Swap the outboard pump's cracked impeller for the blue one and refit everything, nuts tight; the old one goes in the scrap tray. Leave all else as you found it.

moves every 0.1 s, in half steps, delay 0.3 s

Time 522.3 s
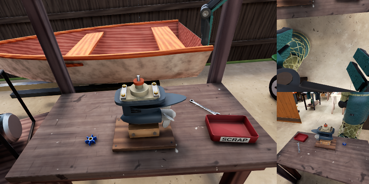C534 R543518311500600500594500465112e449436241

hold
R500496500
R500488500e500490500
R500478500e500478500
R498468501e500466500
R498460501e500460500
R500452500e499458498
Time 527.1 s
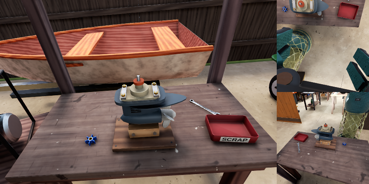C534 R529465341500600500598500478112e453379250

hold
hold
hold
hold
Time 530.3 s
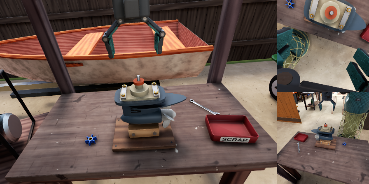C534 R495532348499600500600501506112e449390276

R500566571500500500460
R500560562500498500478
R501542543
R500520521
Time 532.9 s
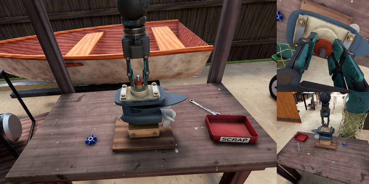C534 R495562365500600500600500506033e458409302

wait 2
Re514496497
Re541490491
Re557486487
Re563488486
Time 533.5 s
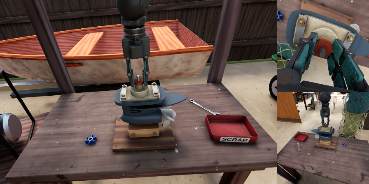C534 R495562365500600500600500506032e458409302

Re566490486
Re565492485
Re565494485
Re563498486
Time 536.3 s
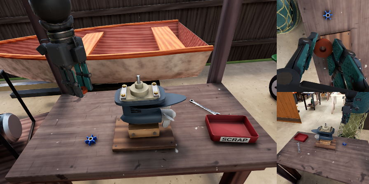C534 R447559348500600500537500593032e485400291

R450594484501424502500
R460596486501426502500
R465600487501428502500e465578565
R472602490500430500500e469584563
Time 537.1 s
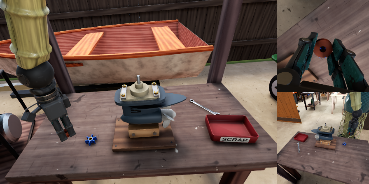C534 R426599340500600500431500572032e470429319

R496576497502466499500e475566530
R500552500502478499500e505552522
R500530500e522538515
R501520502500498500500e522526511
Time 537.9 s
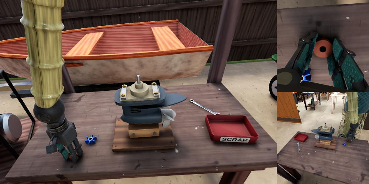C534 R424628340500600500406500533032e463457333

hold
hold
R500502500
R499500503500500500519
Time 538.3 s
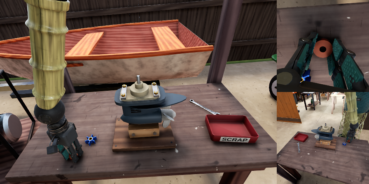C534 R424629340500600500406500533032e466459334

hold
hold
hold
hold
hold
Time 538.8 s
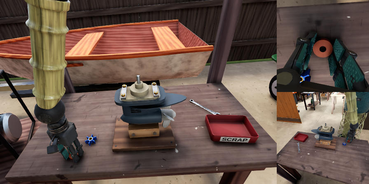C534 R424629340500600500406500533046e466459334

R500482500
R500462500500506500500
R502436499500530500500
R504414500500556500481e533428468
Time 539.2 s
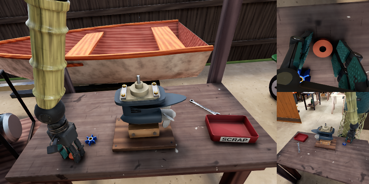C534 R424629340500600500406500533051e466459334

R508400502500578500500e534416458
R512394505498592501500e532410450
R517396506498598501500e527410446
R523400508498604501500e523414443
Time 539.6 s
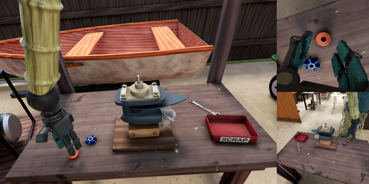C534 R425613340500600501419499559046e470448329

R528408510498604501500e518420442
R532412512497604499500e515426441
R536420512499604498500e514434442
R540426514499602498500e508438445
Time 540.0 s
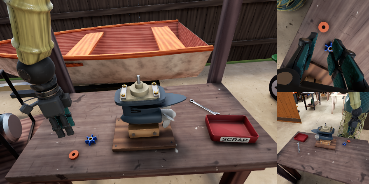C534 R429591342499600501482499598032e475428318

R546430518498602501500
R550434520500602500500
R555442520499602498500
R557446521499602498500
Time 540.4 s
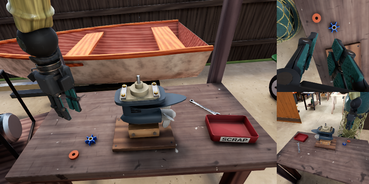C534 R437573345500600500557500582032e478412305

R560452522500602500500
R564456524500602500500e489472467
R568462524500602500500
R571466525499602498500
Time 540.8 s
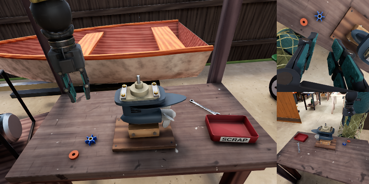C534 R449561350500600500598500519032e477402294

R572470526499602498500
R573474528499602498500
R577480528500602500500
R582484528500602500500
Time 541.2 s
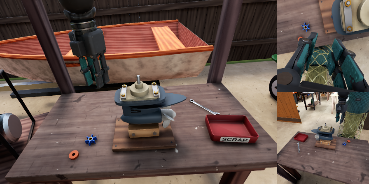C534 R465553355499600500583501444032e474396288

R585486530499602498500e473512517
R586488532499602498500e473520526
R592494534499602498500
R595500534499600498500
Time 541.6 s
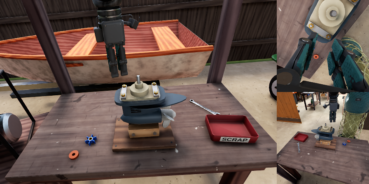C534 R482548362499600500519500402032e467396288

R585518530500590500500
R570538523502578499500
R542558513501564497500
R517566506501552497500
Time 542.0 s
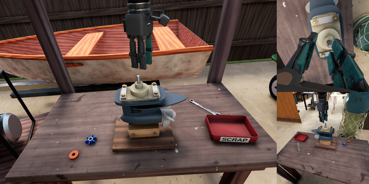C534 R502547369499600500446499416032e462402295

R503552501499530498500
R499530498
hold
R499502498
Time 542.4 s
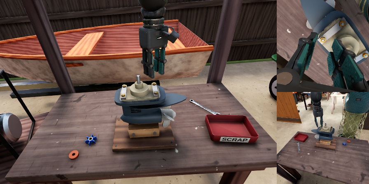C534 R510560372499600500415499448032e460413306

hold
hold
hold
R500514500502500499486
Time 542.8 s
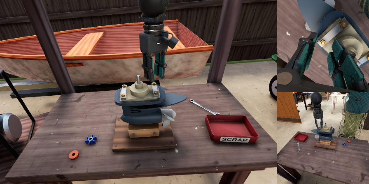C534 R510562372499600500414499449032e460415309

R500530500
R500536500
R500534500
R499520498
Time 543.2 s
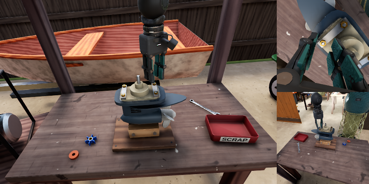C534 R510564372500600501414500449022e461416309

hold
hold
hold
R500504500
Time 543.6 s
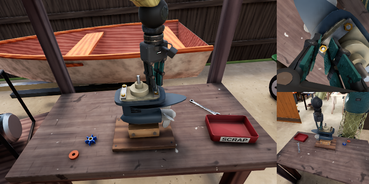C534 R510569372500600501414500449018e462419312

R499504498500500500482
hold
hold
R500504500
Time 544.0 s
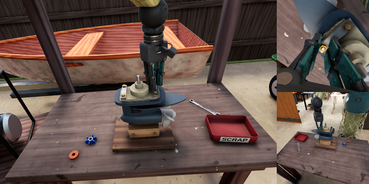C534 R510569372500600500414500449018e462419312

R500504500500496500500
R500502500500476500500
R500502500500452500500
R500502500500424500500
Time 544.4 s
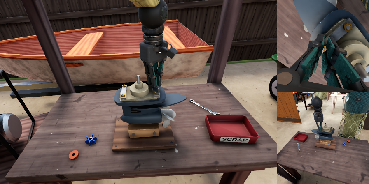C534 R510570372500600501414500449007e462419312

R500502500500404500500
R500502500500396500500e580484476
R500502500500392500500
R500502500500392500500
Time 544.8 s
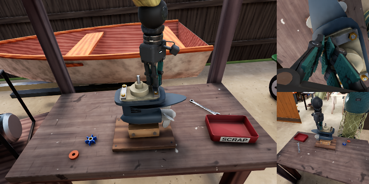C534 R510570372500600500443501418007e469417310

R500502500500392500500
R498502501500392500500
R498502501498392501500
R498502501498392501500
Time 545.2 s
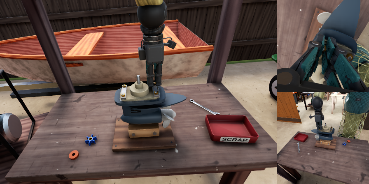C534 R510570372501600501520500402007e484415306

R498502501499392503500e587512475
R498502501501394502500
R498502501501394502500
R497502499500392500500e587524475
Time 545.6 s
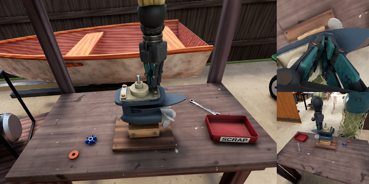C534 R510570372501600500584499446007e499415302

R497502499500392500500
R497502499499392503500
R497502499499392503500
R497502499498392501500
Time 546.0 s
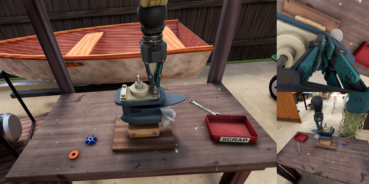C534 R510570372501600501597499523007e516418297

R497502499500392500500
R497502499500392500500
R497502499500392500500e567548476
R497500499498392501500
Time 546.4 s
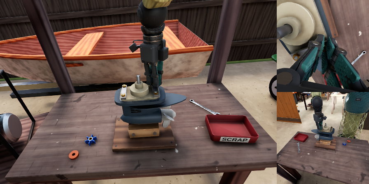C534 R510570372501600501552499586007e532425292

R497500499498394501500
R497500499499392503500
R497500499501400502500
R497500499501438502500e530528488
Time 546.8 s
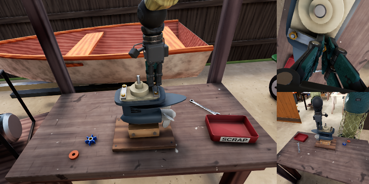C534 R510569372501600500474500597007e545434288

R497500499500476500500
hold
hold
R498500501
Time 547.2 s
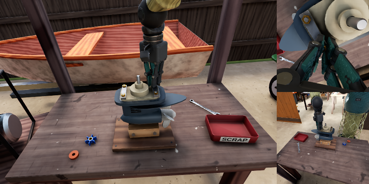C534 R510569372500600501426500567007e553441285

R500500500500502500511
hold
R500498500500500500500
hold
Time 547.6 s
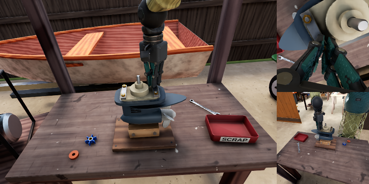C534 R510569372500600501425500566008e553441285

R500498500500508500500
R500496500500546500500
R498490501500588500500e470468508
R498488501500606500500
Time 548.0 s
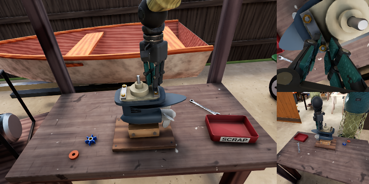C534 R510569372500600501426500567018e553441285

R501488502500610500500
R501494502500610500500
R500498500500610500500e446458518
R500500500500610500500
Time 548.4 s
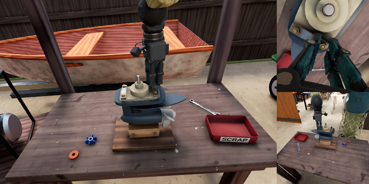C534 R510568372500600501481499598018e547435286

R500498500500610500500
R497498499500612500500
R498498501500610500500
R498500501500610500500e432472522
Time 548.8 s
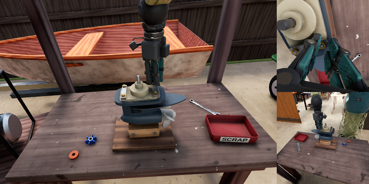C534 R510567373500600501560500580018e535426290

R500500500500610500500
R500500500500610500500
R498498501500610500500
R497498499500610500500
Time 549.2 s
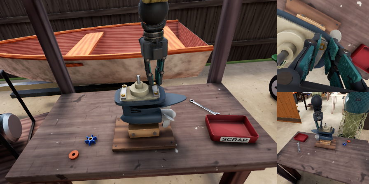C534 R510567373500600501600500509018e519418295

R499500498500610500500
R500502500500610500500
R500500500500610500500e429498521
R500500500500608500500
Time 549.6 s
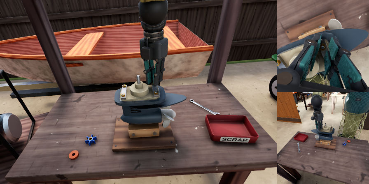C534 R510567373500600501573500432018e502414300

R499500498500608500500
R499502498500610500500
R497504499500610500500
R497508499500610500500
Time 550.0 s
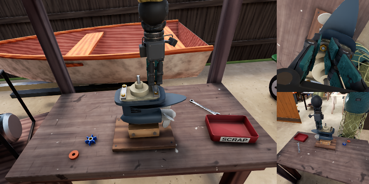C534 R510567373500600501498501400018e486413304

R496510497500606500500
R499510498500588500500
R500506500500564500500
R500504500500534500500
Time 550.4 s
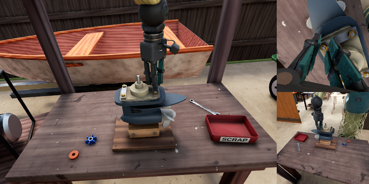C534 R510569372500600500425500434018e469417310

hold
hold
R497504499
R497506499502498499481
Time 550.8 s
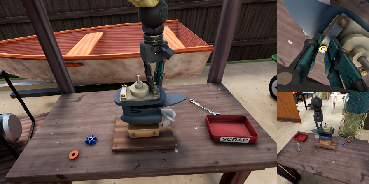C534 R510569372500600500405500469018e459421313

hold
hold
hold
R500504500500494500500
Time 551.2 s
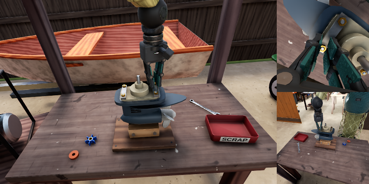C534 R510570372500600501405501469008e458421313

R500504500500474500500
R500502500500448500500e546486488
R500502500500420500500
R500502500500398500500
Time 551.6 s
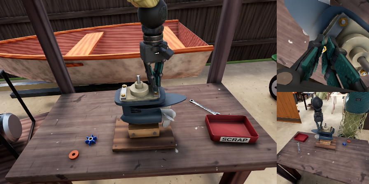C534 R510570372500600501406501466007e458421313

R500502500500388500500
R500502500498386501500
R498502501498388501500
R498500501500388500500
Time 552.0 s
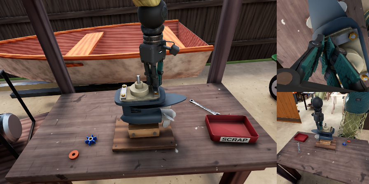C534 R510570372501600501444501417007e470417310

R498500501500386500500e589496475
R498500501501386502500
R500500500499388503500
R498500501498388501500
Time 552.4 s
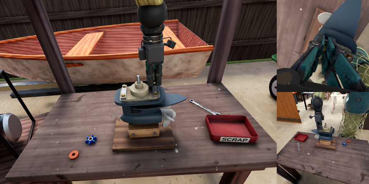C534 R510570372501600500524500403007e485415306

R498500501500388500500
R498500501501388502500
R498500501501390502500
R498500501500390500500
